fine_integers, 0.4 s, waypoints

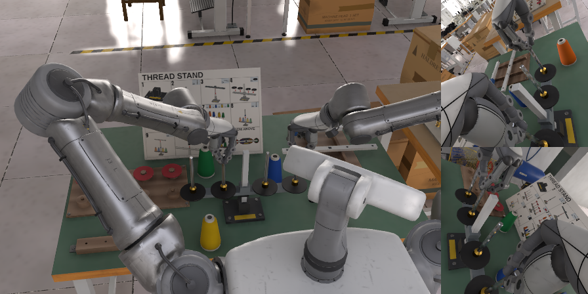R 551 -118 222, 0 0 -100, 69 73 0, 0, tips 17 43 133, 25 58 135, 6 59 135, -11 46 60. L 556 99 223, 0 0 -100, -48 88 0, 0, tips 18 -45 133, 25 -53 134, 6 -60 135, -11 -47 60. Base. Camera -358 210 1028, 76 -9 -64, -12 -99 -1
55145,-11772,22159,-11615,-29141,21,0,1737,4288,13318,2514,5775,13522,629,5895,13548,-1075,4617,6035,55588,9901,22315,-7802,30399,56,0,1765,-4473,13337,2544,-5335,13443,629,-6025,13524,-1087,-4711,6018,0,0,0

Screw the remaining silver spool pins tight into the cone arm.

55142,-11455,22269,-18940,-25074,91,0,1737,5188,13018,2407,5250,13312,604,5226,13240,-1073,4621,6025,55568,10012,22290,428,31441,106,0,1851,-5297,13052,2444,-5042,13323,629,-5502,13307,-1086,-4720,6021,8,11,1
